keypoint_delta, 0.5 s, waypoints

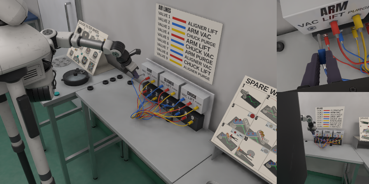R -18 744 1292, 40 87 29, 59 0 -81, 13. Camera 917, 0 55 83, 100 1 0

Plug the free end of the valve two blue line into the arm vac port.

R500515510505499495492499516
